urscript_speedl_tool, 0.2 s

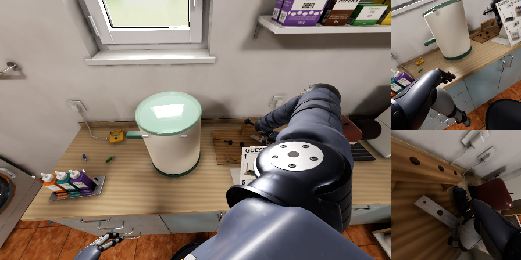R 429 712 549, 16 97 -19, 79 0 62, 16, tips 17 26 107, 17 68 108, 6 45 63, -10 43 56, -22 42 51. L -262 630 19, 33 94 7, -7 10 -99, 96, tips 15 12 123, 21 -106 124, 4 -106 125, -13 -107 122, -28 -104 102. Base. Head -44 47. Camera 776, 0 73 68, 100 0 0

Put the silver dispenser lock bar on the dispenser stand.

speedl(in_tool([-0.054, 0.006, -0.095, -0.06, -0.08, -0.25]), a=5) # right
rq_move(253) # right
set_thumb([0.000, 0.000, 0.000]) # right
set_index([0.000, 0.000, 0.000]) # right
set_middle([0.000, 0.000, 0.000]) # right
set_ring([0.000, 0.000, 0.000]) # right
set_little([0.000, 0.000, 0.000]) # right
speedl(in_tool([0.000, 0.000, 0.000, 0.00, 0.00, 0.00]), a=5) # left
rq_move(0) # left
set_thumb([0.000, 0.000, 0.000]) # left
set_index([0.000, 0.000, 0.000]) # left
set_middle([0.000, 0.000, 0.000]) # left
set_ring([0.000, 0.000, 0.000]) # left
set_little([0.000, 0.000, 0.000]) # left
set_base([0.000, 0.000, 0.00])
set_head([0.00, 0.00])
